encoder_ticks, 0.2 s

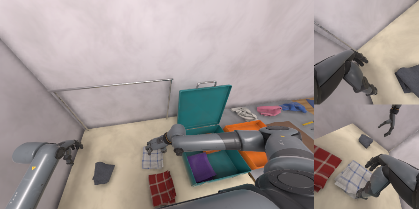R joints 35 60 -77 123 55 -34 -13, 377 -56 93, 1 1 -100, 13 99 1, 75, tips 17 1 124, 28 92 124, 6 93 124, -17 93 121. L joints -18 36 4 122 32 -76 11, 417 394 151, -20 0 -98, -98 -1 20, 80, tips 17 2 123, 28 -94 125, 6 -95 124, -17 -94 121. Torso joints 801. Base. Head -10 45. Camera 130 -14 758, 70 -12 -71, -17 -98 0
2442,2736,1167,3445,2672,1661,1905,75,17,1,124,28,92,124,6,93,124,-17,93,121,1841,2453,2097,3438,2413,1182,2172,80,17,2,123,28,-94,125,6,-95,124,-17,-94,121,801,0,0,2048,1935,2561

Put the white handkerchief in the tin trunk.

2429,2673,1156,3387,2636,1666,1912,75,17,1,124,27,93,124,6,93,124,-16,93,121,1841,2453,2097,3437,2414,1182,2171,79,17,2,123,28,-94,125,6,-94,124,-17,-95,121,801,0,0,2048,1935,2561
